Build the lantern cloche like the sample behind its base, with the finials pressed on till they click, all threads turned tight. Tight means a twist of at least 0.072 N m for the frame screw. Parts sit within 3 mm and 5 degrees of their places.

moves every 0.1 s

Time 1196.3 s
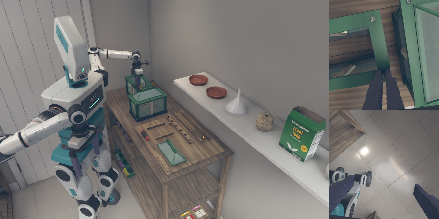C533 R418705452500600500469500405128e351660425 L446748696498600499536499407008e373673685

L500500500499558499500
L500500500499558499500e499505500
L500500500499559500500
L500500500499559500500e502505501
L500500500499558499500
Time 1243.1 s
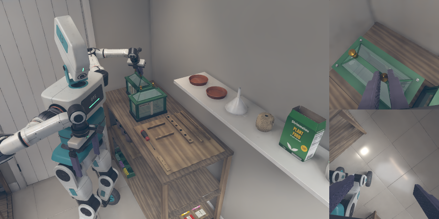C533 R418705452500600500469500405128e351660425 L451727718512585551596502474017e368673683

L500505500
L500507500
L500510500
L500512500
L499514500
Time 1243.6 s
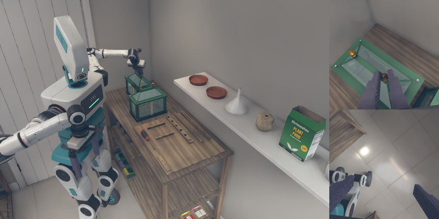C533 R418705451500600500469500405128e351660425 L452727718513584553596501473017e368673683

L499516500
L499516500
L499515500
hold
hold
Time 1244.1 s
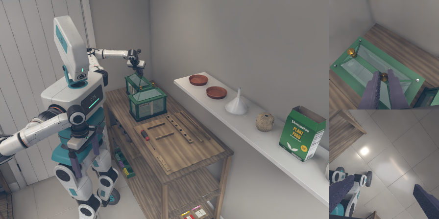C533 R418706451500600500469500405128e351660425 L452728718514584553596501473017e367673683

L499507500497500502517
L499502500
L500500500
hold
hold
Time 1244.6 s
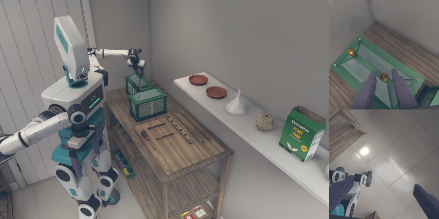C533 R418705452500600500469500405128e351660425 L451728718513585551596502473034e368673683

hold
hold
hold
L499496498
L498492495
L497486492
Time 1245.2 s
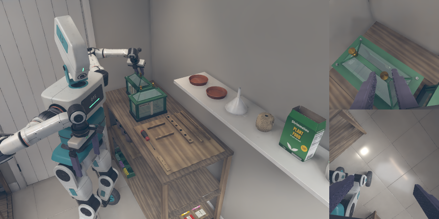C533 R418705452500600500469500405128e351660425 L451726717513585551596502473034e368672683

L497480487e499499499
L497473479500502501500e500499500
L499469471500505502522
L504475462499512504500
L509485454498519507500
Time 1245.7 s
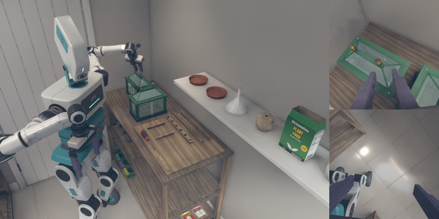C533 R418705452500600500469500405128e351660425 L451712701516586549592506461042e368671683

L513497454498523508500
L516506456498524508500
L517510457498525508500
L516511457497525509500e522492505
L516511456497525509500
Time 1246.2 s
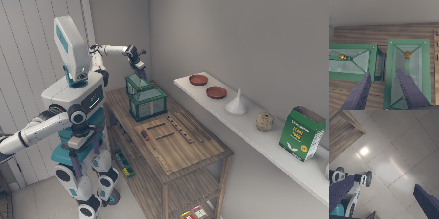C533 R418705452500600500469500405128e351660425 L460715677521591537562516424056e379668686

L515511456497525508500
L515511456497525508500
L514510455498524508500
L513510452498524508500
L512511450497523508500
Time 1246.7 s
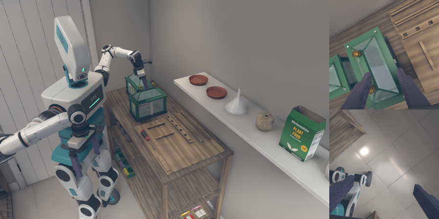C533 R418705452500600500469500405128e351660425 L468721652521595523518519404056e400670689

L511512449497522508500
L509511447497521508500
L507511444497519508500
L505511442497517508500e569532474
L502513441497516507500e562526465
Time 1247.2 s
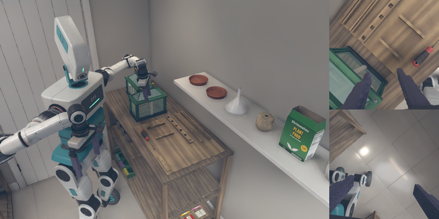C533 R418705452500600500469500405128e351660425 L472727621512599512479514403056e436685682

L500514441497515506500e552514464
L498522446498516506500e540506468
L497530453498519506500e529503473
L495538463498521506500e519508479
L495543472498523506500e511515486
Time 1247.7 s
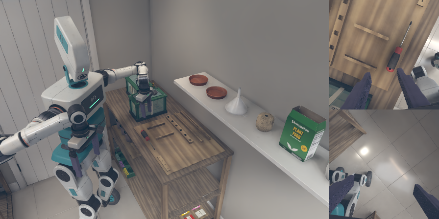C533 R418705451500600500469500405128e351660425 L471743596503600507446508416056e457690665

L494548482498524505500
L494550489498523504500
L494550495499523504500
L495547499499521503500
L496536500499516502500
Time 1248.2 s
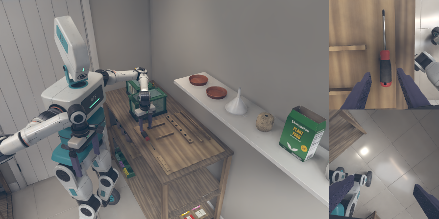C533 R418705452500600500469500405128e351660425 L468769592497600506416501446056e457701662

L497523500499511501500
L498512500
L499504500500501500500
hold
hold
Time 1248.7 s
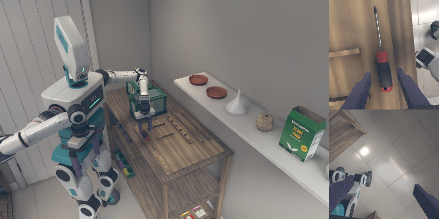C533 R418705452500600500469500405128e351660425 L467774592497600505412500452056e457703662

L500503500
L500509500501501501500
L500515500
L500517500
L500515500
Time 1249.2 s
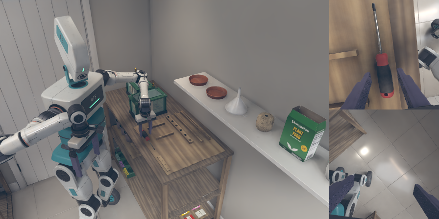C533 R418705452500600500469500405128e351660425 L467780592496600506412499453056e457705661

L499510500500500500460
L500505500500500500460
L500503500500500500460
hold
L500500500500500500460
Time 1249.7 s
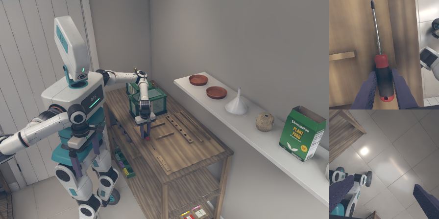C533 R418705452500600500469500405128e351660425 L467783592496600507412500453033e456706661

L500500500500500500490
L500500500500500500490
L500500500500500500490
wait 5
L500495500
L500490500
L501488500
L501489500
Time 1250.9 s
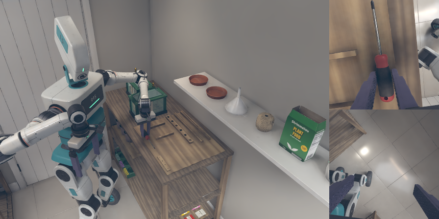C533 R418705452500600500469500405128e351660425 L467779592496600507412499453033e457705661

L500493500
hold
hold
Le502495499
Le504489500
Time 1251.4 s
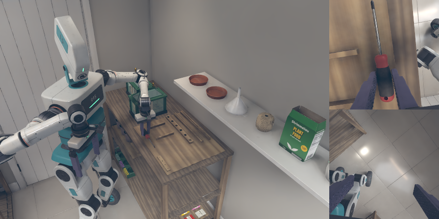C533 R418705452500600500469500405128e351660425 L467778592496600507412499453033e457704661

Le505485500
Le506483498
Le506481499
Le506481498
Le506482496
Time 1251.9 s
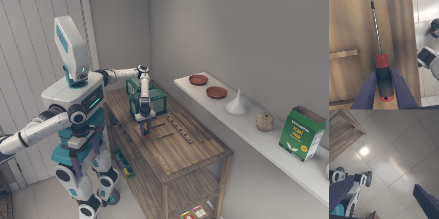C533 R418705452500600500469500405128e351660425 L467778592496600507412500453033e460695660

Le505483497
hold
hold
hold
L500500498500497500500
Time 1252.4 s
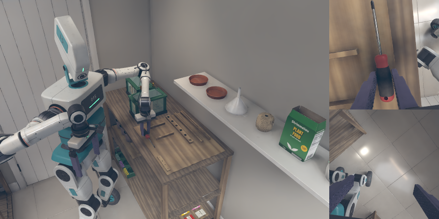C533 R418705452500600500469500405128e351660425 L467778592496600507412499453033e462690659

L500501496500493499500
L501503493499488499500
L501504492499485499500
L500503493499487500500
L500502495499491500500e502499497
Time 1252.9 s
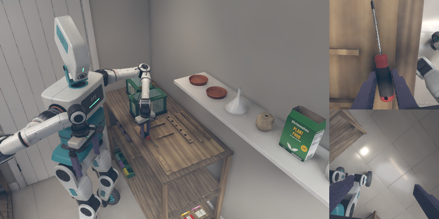C533 R418705452500600500469500405128e351660425 L467779588496600505424500435033e463692657

hold
L501500499
hold
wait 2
L499501500
L499502500
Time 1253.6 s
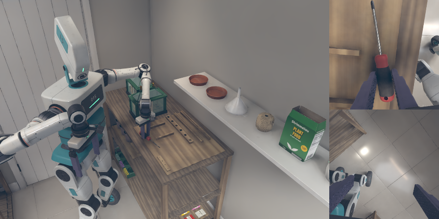C533 R418705452500600500469500405128e351660425 L467780588495600504426499433033e463692657

L500503500
L500504500
L500505500
L500505500
L500505500
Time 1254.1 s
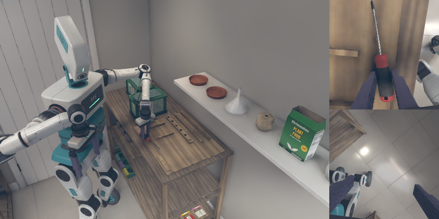C533 R418705452500600500469500405128e351660425 L467782588495600504426499433033e463693656

L500504500
L500503500
L500500500
hold
hold
hold
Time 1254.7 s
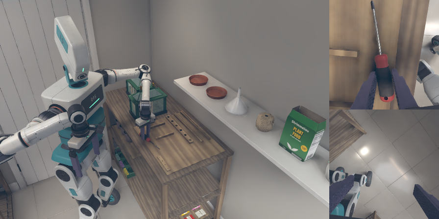C533 R418705452500600500469500405128e351660425 L467783588495600504426499433033e463693656

hold
hold
L501499500500500500516
hold
hold
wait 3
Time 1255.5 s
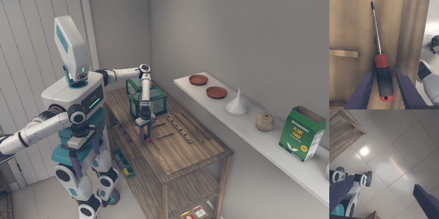C533 R418705452500600500469500405128e351660425 L468782588495600504426499433049e463693656

hold
L500495500
L500490500
L500483499
L501477496500498500500
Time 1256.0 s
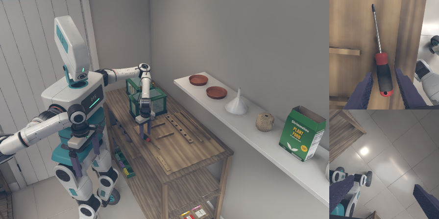C533 R418705452500600500469500405128e351660425 L468777587496600504426499432049e463691657

L501477485500490499500
L499480473500483499500
L499483464500477499500
L499485459499474498500
L499486458499473498500e516497465
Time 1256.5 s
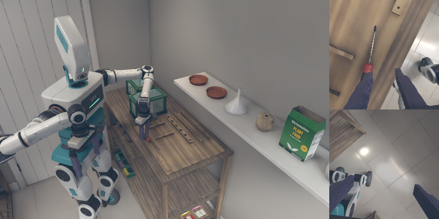C533 R418705452500600500469500405128e351660425 L467767570497600502457501410049e470689645

L499486458499472498500e515494462
L499486459499473498500
L498487462499475498500
L499490471499480499500
L500494481499487499500
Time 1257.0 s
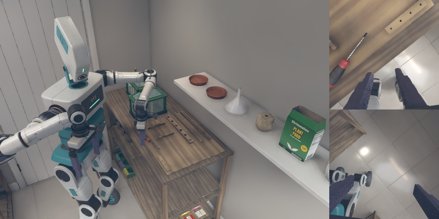C533 R418705451500600500469500405128e351660425 L467760551500600500500500400049e476687626

L500497491499494499500
hold
L500500500
L500500500500500500500
hold
B500500501
B500500508
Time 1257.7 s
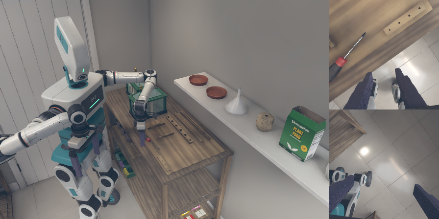C533 R418705452500600500469500405128e352660425 L467760550500600500503500400049e476687624

B499500521
B499500536
R501500501 L501500502 B499500550
B499500560
R501500501 B498500567
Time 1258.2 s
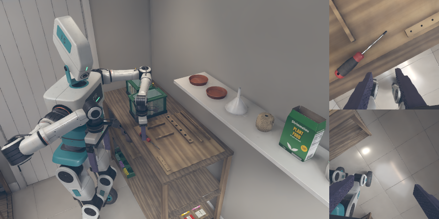C533 R434705460500600500484500401128e372660424 L467760565500600500518500402049e465687640

L499500500 B498500570
B498500570
B498500566
B498500558
B499500547
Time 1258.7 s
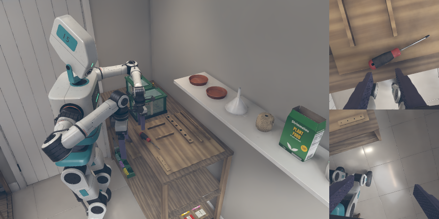C533 R455705480500600500509500400128e405660429 L461760590500600500542500409049e440687662

B499500535
R500500499 B500500520
L500500499
R499500498 L501500498
L501500499
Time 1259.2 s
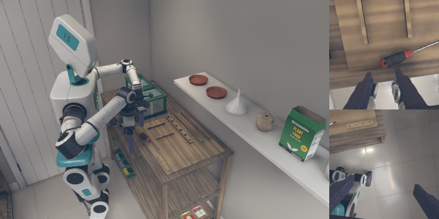C533 R460705486500600500516500401128e413660432 L459760596500600500548500413049e433687666

R500500500
hold
hold
hold
L500499500499505500507
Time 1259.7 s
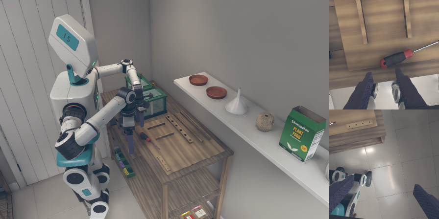C533 R460705486500600500516500401128e413660432 L459760596500600500548500413049e433687666

L501497500499511499500
L501496501498518499500
L502494501497524499500
L502494500497527498500
L501494500497528497500
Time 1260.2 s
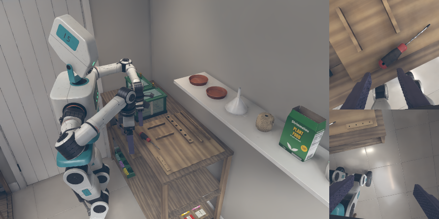C533 R460705486500600500516500401128e413660432 L460757596502600495514495401056e431686669

L501494501497529497500
L502494502498529497500
L502495501498529497500
L501495500499529497500
L501496501499529496500
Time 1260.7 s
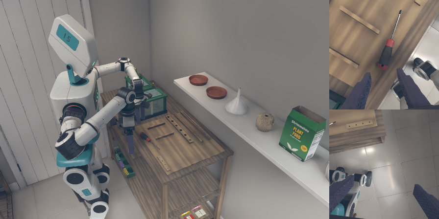C533 R460705486500600500516500401128e413660432 L461754596504599490460492409056e429686672

L502496501499529495500
L501497501500528494500e495495507
L501497502500528493500
L502498501500528493500
L502498501501528492500
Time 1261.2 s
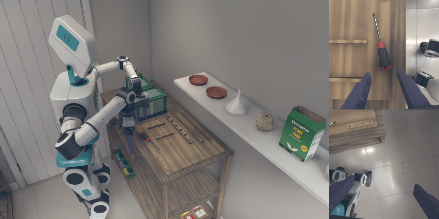C533 R460705486500600500516500401128e413661432 L461752597509599486418499443056e426685676

L502499501501527491500
L502500500501527490500
L502500500502527490500
L501500500502526489500
L501500500503526489500
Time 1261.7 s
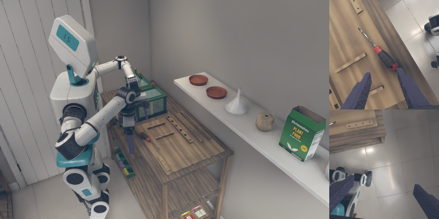C533 R460705486500600500516500401128e413661432 L462752597520596482402518491056e422686679

L501500500503526489500e491497508
L502500500504526489500
L502500500504526489500
L501500500505525489500
L501500500505525488500
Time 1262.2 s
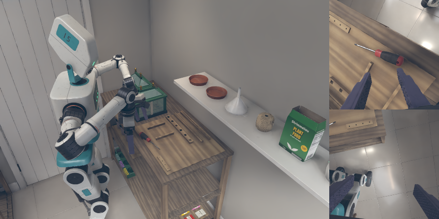C533 R460705486500600500516500401128e413660432 L463752597530593477416537540056e417685683

L501500499505525488500
L502499500505525489500
L501499499505525489500
L501500499506524488500
L501501499506524488500
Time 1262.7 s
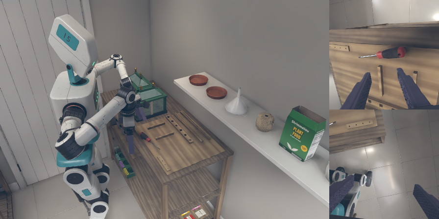C533 R460705486500600500516500401128e413660432 L464752597538588471454546576056e412686687

L501502498506524488500e491498506
L501504499506523488500
L500506498507522488500
L499509498507522488500
L500510498507521488500
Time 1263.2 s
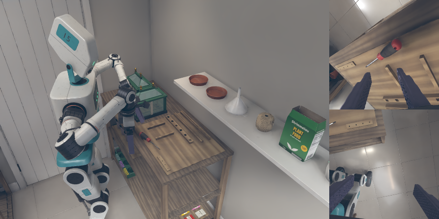C533 R460705486500600500516500401128e413660432 L464755596543583463501540592056e407687689

L500512498507520488500
L499514498507520488500
L499515498507520488500
L499516498507519488500
L499519498507519489500
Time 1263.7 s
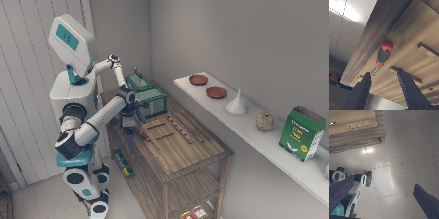C533 R460705486500600500516500401128e413660432 L464762595546578457544522587056e405690690

L499520498506518490500e501503499
L498520497506518490500
L498519497506517490500
L498516498505512493500
L499511499504508496500
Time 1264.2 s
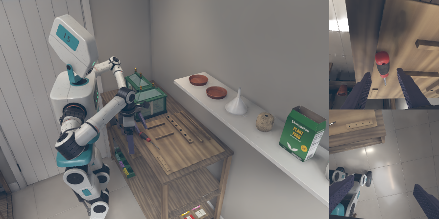C533 R460705486500600500516500401128e413660432 L463773593545575452571503570056e406693690

L500505500502504498500
hold
hold
hold
L501504497
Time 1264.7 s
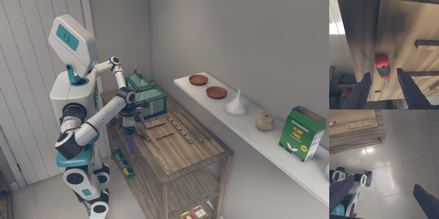C533 R460705486500600500516500401128e413660432 L463774593545575451573500568056e406693689

L504509495
L507515492
L509517490500501500500
L508515491
L506510493500500500460
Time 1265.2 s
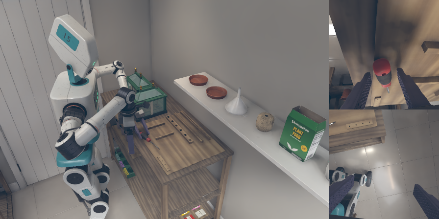C533 R460705486500600500516500401128e413660432 L467782589544575451574500567056e412698685

L503505496500500500460
L501502499500500500460
hold
L500500500500500500460
L500500500500500500467
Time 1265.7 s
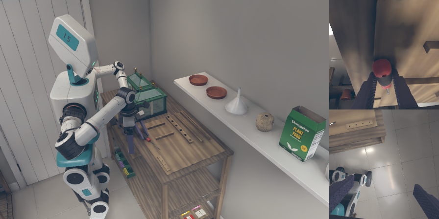C533 R460705486500600500516500401128e413660432 L467783588544575451574500567033e413700684

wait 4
L500496500
L500489500
L501475502500498501500
L502464505499494502500
L504461512498487505500
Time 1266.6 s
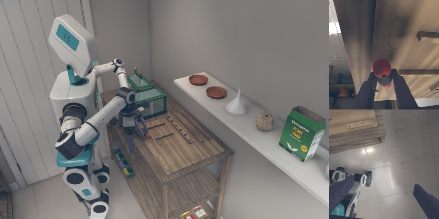C533 R460705486500600500516500401128e413660432 L468773589545576453571502570033e412694686

L507463519497479507500e491479509
L509468523496475509500
L509472524496474509500
L508475525496474509500
L509475525496474509500
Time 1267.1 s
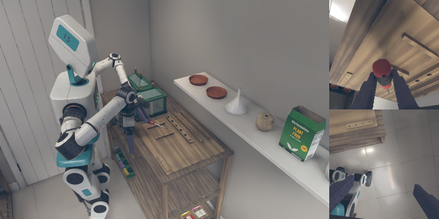C533 R460705486500600500516500401128e413661432 L472756602550581469531516594033e408685689

L508475525495474508500
L508475526495474507500
L509475528494474505500
L510476529493473502500
L509477529492473499500e486493507
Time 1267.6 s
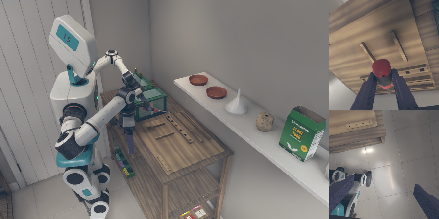C533 R460705486500600500516500401128e413661432 L476742617552584486480528594033e404680691

L509476530492474497500e484492507
L509477531491475496500
L509479532491475494500
L509479532491476491500
L509481531492476489500
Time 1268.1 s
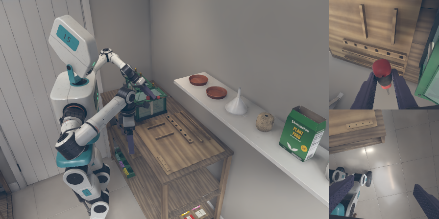C533 R460705486500600500516500401128e413661432 L481730634564577500444547568033e394678695

L508482531492477488500
L508483532492478488500
L507484532492478487500
L507485531492478486500
L506485531493478485500
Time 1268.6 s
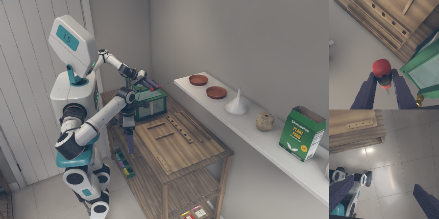C533 R460705486500600500516500401128e413661432 L485721651577561520436570533033e386681697

L505486530493479485500
L505487530493479486500
L504487531492478486500e505499499
L504487531492478486500
L503488531492478487500
